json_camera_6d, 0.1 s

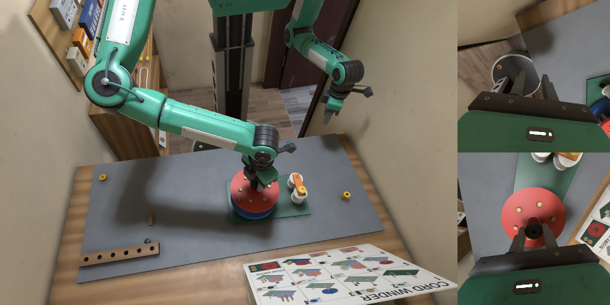R 86 94 784, 0 56 83, 55 69 -47, 36. L 375 -135 956, 0 56 83, -37 77 -52, 35. Base. Camera 851, 0 -56 -83
{"right": {"position": [0.086, 0.094, 0.784], "rotation": [0.837, -0.454, 0.306, 0.548, 0.695, -0.466], "gripper": 0.036}, "left": {"position": [0.375, -0.135, 0.956], "rotation": [0.930, 0.305, -0.204, -0.367, 0.773, -0.518], "gripper": 0.035}, "base": [0.000, 0.000, 0.000]}

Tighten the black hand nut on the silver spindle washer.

{"right": {"position": [0.087, 0.094, 0.784], "rotation": [0.997, -0.068, 0.047, 0.083, 0.830, -0.552], "gripper": 0.032}, "left": {"position": [0.375, -0.135, 0.956], "rotation": [0.930, 0.304, -0.204, -0.367, 0.773, -0.518], "gripper": 0.035}, "base": [0.000, 0.000, 0.000]}
